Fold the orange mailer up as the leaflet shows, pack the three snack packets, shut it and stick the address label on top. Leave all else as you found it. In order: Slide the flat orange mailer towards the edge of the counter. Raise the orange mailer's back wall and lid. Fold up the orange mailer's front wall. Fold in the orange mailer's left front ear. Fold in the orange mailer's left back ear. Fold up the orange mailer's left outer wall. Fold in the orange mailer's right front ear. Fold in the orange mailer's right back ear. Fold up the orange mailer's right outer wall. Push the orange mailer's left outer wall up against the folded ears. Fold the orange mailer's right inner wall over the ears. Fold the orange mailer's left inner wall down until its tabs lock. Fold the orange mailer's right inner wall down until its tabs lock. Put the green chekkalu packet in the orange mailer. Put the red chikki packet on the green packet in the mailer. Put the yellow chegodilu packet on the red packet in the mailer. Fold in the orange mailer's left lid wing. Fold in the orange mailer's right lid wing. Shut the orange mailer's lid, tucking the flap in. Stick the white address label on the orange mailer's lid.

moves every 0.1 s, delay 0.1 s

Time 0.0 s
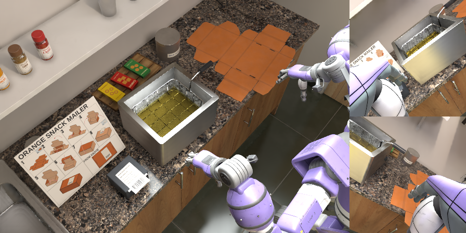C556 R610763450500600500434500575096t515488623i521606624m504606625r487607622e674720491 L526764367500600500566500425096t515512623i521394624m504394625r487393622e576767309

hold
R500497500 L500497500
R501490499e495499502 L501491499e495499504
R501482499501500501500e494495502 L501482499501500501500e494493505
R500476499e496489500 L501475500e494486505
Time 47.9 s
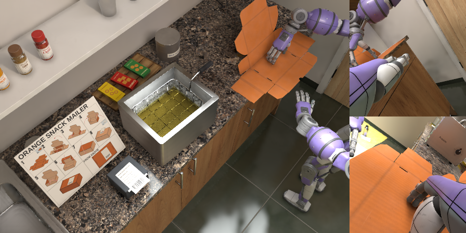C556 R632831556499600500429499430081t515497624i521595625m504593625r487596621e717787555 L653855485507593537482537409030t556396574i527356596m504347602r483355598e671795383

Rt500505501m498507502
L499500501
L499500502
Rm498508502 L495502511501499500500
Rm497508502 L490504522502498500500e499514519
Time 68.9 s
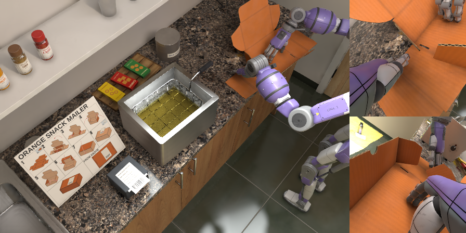C556 R629831559498600500426499433082t515498624i521595625m504596625r487596621e715785554 L586831509509597478535476410030t556396574i526357597m505346601r483355597e627792437

Rt499502500 L509501491500495500500
L509501492499495499500m499500500
Rm500499501 L510501492499495499500m500501501
L508501493499495500500m500501501
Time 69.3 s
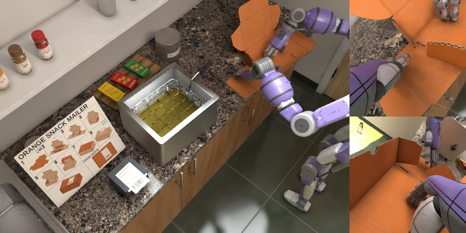C556 R629831559499600500426499433082t515498624i521595625m504596625r487596621e715785554 L591831505510597479542476412030t556396574i526357597m504345600r483355597e630795431

L505501496
L501499499m500502502
L499494502m500503503
R501505500 L501486500500500499500
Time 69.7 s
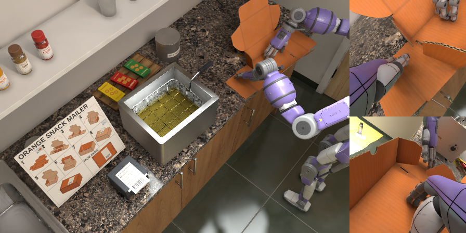C556 R629831559498600500426499433081t515499624i521595625m504596625r487596621e715785554 L592830504510597478545476414030t556396574i526357597m504346601r483355597e631796430

Rm501499501 L509479492m500500501
L517477482m500499499
R501506499 L527484474
R502507499 L530492471501501500500
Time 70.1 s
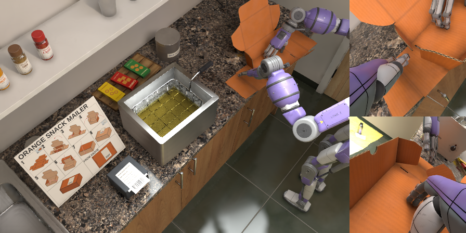C556 R629831559498600500426499433082t515498624i521595625m504595625r487596621e714785554 L599821498511597479545476414029t556396574i526357597m504348604r483355597e631795423

Rm500499500 L527499473503503501500m500501500
R502508500 L520505477507505502500m500501500
Rt500503500 L514510480510508503500m500497495e525504460
R502509500 L509513482513510504500
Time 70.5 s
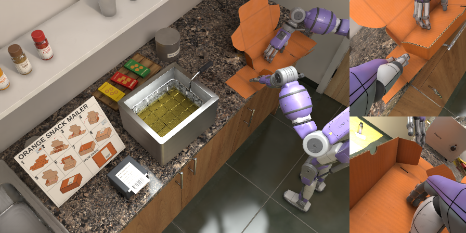C556 R629831558498600500426499433082t515498624i521595625m504595625r487596621e714785554 L608822488507599486540485410027t556396574i526357597m504352609r483355597e637796411

L507514483514510504500
R502509500 L507513484513508505500
R502510500t500504501m500499502 L509515484513507505500
L512514487511502504500m500501500
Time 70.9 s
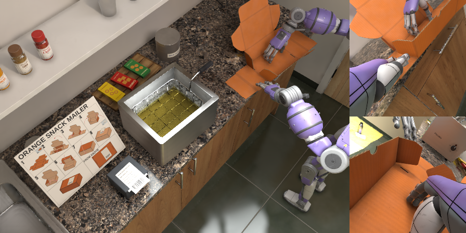C556 R629831558498600500426499433082t515497624i521595625m504595624r487596621e714786554 L611828482499600506527506404028t556396574i526357597m504350606r483355597e649796394

R502511500 L518514492508494503500m500497496
Rt500505501 L523513496505488503500
R503512501 L525512498504485502500
R503513501t500506501 L526512499504483502500
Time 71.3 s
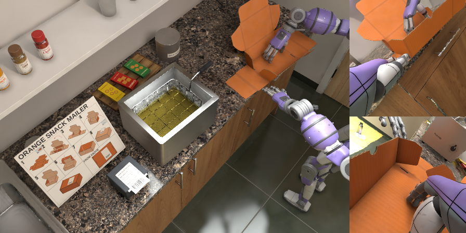C556 R628831558498600500426499433082t515497624i521595625m504594625r487596621e714786554 L620833479493598517536518409028t556396574i526357597m504350607r483355597e667797387

Rt500506501 L526512500504482502500
R503514500m500501502 L522509500503485502500
Rt500507501 L512505500
hold
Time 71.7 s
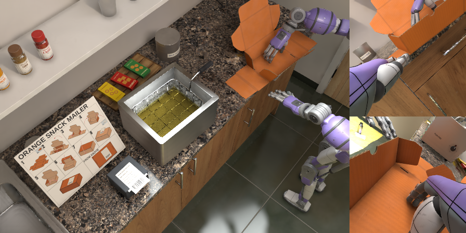C556 R629831558498600500426499433082t515498624i521595625m504595625r487596621e714786554 L630838478486597520556524421028t556396574i526357597m504350606r483355597e694801392

R502514500
Rt500507501
Rm500501501
hold
L498499502
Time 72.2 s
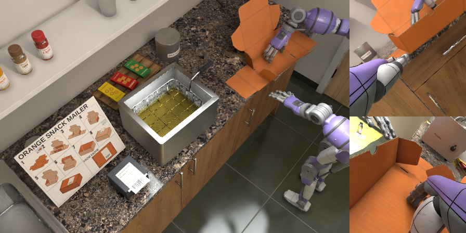C556 R629831558498600500426499433082t515498624i521595625m504595625r487596621e714786554 L630838478486597520556524420028t556396574i526357597m504350606r483355597e696801392

Rt500508501
hold
Rm499501501
hold
L498500502
R502513500t500509501 L488494506495502497500
R502512500 L476486511490506494500
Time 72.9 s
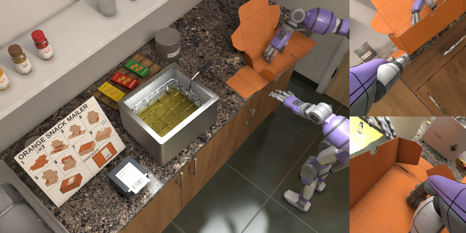C556 R629831558498600501426499433082t515498624i521595625m504595625r487596621e714786554 L629837478486597520556524420028t556396574i526357597m504350606r483355597e696801392

R501510500m500501502 L468481514486508492500e429515524
R501509500 L468481514485508492500e427509530
R502507500 L468479514485509492500e427501533
R502506500 L469481513485508492500
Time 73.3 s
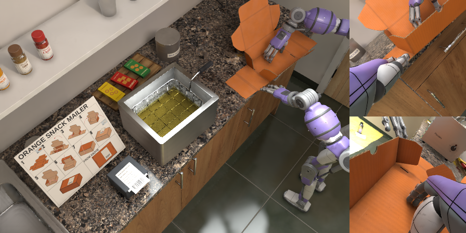C556 R629831559498600500426499433080t515499625i521595625m504595625r487596621e714785554 L618831483497600503549504413028t556396574i526357597m504350606r483355597e669807402

R501505499500500498500 L467481514486508492500
R501504499t500504500m500499501 L468483516487508492500
R501503499t500502500 L467488524491505495500
R501502500t500499500 L466496533496502498500
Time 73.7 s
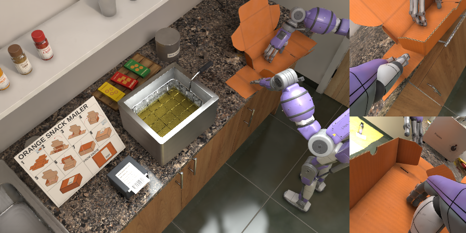C556 R629831559499600500426499433075t515505625i521595625m504595626r487596621e714785555 L605823488507598481537479409028t556396574i526357597m504350606r483355597e642802417

R502501500t500495500m500500499 L465501539
R501499500t500494499m500500499 L465503541
R501498499 L471508535
R501498499500501500500 L478514527
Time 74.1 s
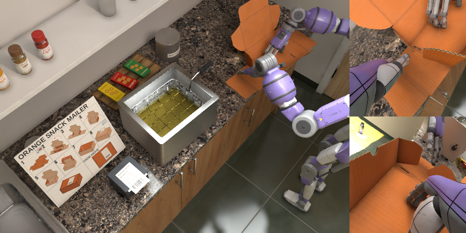C556 R629831559500600500426500433078t515501625i521595625m504595626r487596621e714785555 L590822503510597476534474410028t556396574i526357597m504350606r483355597e630795435

R502500498500503500500 L487517517
R502499498500504500500 L494517509
R502499498500504500500 L498516504
R502500498499504500500 L500515501
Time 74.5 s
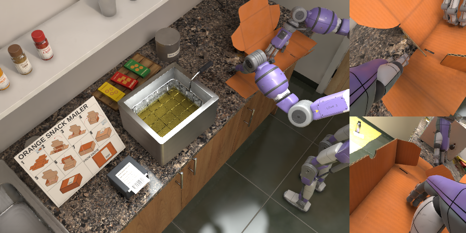C556 R630829558499600501424500435081t515499624i521595625m504595626r487596621e716786555 L584827511509597477534475410028t556396574i526357597m504350606r483355597e628793443

R502501499 L500510499
R501501500500501500500 L500505499
Lm500497495
Lm500497495
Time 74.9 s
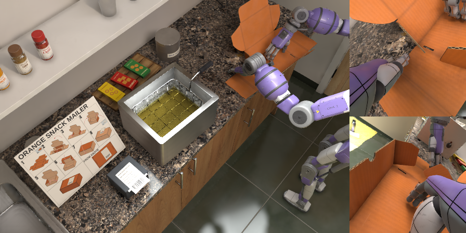C556 R630829558499600500421499438081t515499624i521595625m504595626r487596621e718787555 L583831511508597478535476409028t556396574i526357597m505349606r483355597e629794443

Lm500497495
Lm500497495
Lm499497494
L503501498m499497494
L505501495m499497494
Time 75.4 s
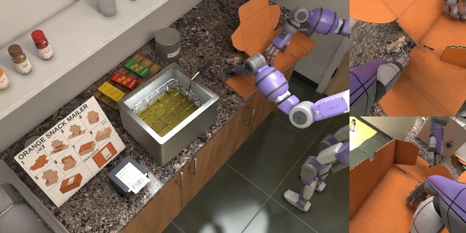C556 R630829558499600500421500439081t515499624i521595625m504595626r487596621e718787555 L583831511508597478535476409029t556396574i526357597m504348604r483355597e629794443

L506501492m500498495
L507501492m501498494
L508501493500498500500m501499497
L508500494500497500500m501501502
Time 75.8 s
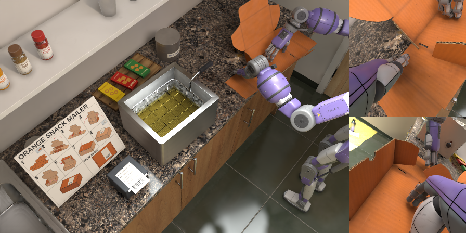C556 R630829558499600500421500439081t515499624i521595625m504595626r487596621e718787555 L586831508509597478535476409030t556396574i526357597m504345599r483355597e631795439

L508500494500497500500m500500502
L508500494500497500500m500501502
L508501494499496499500m500502503
L508501494499496499500
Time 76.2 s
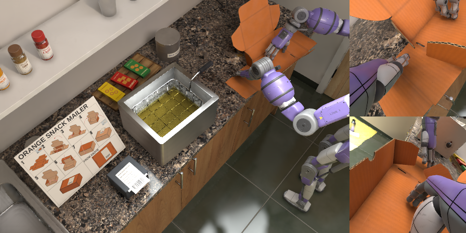C556 R630829558499600500421500439081t515499624i521595625m504595626r487596621e718787555 L590831505510597478540476412030t556396574i526357597m504345600r483355597e634798435

L506501496
Lm500503503
Lm500503504
Lm500503504
hold
Lm500502503
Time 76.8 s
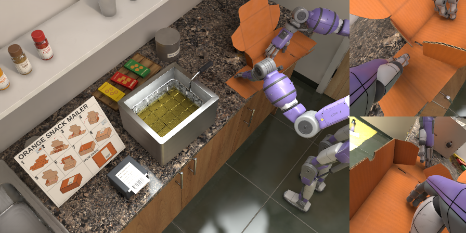C556 R630829558499600500421500439081t515499624i521595625m504595626r487596621e718787555 L592831505510597479542476412030t556396574i526357597m504345601r483355597e635799434

Lm500502502
R500501499 L502492494499503500500m500502502
R500503499 L504481487499507500500
R500504499 L511477478501507500500m500501501e501500482
R501504500 L520482472502505500500m500500499
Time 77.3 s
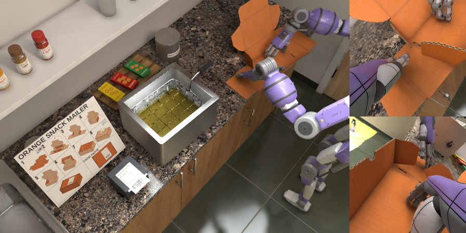C556 R630830557499600500421500439081t515499624i521595625m504595626r487596621e718787555 L593827502509597478538476411029t556396574i526357597m504347603r483355597e634798432

R501503500 L520493472506505501500m500499499
R500503500 L514503476511508502500
R500504500 L509509479514510502500
R500504500 L507512480515510503500
